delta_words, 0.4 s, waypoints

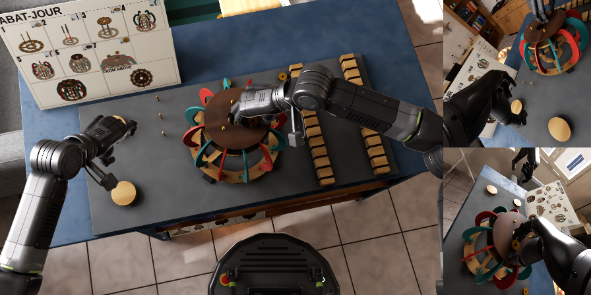R 68 958 332, 1 100 0, -99 1 14, 30, tips 15 24 125, 24 69 126, 7 69 126, -10 40 66, -21 39 59. L -243 954 267, 0 100 0, -54 0 -84, 41, tips 16 -9 117, 15 -86 118, 6 -43 74, -10 -41 66, -22 -39 59. Base. Camera 1165, -1 96 27, 100 1 0

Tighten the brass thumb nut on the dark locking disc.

R down 1 ccw 43 close 13t500506500i500493500m500494500r500500500l500499500 L right 0 open 1t501499499i500500500m500500499r500500500l500500500 B500500500
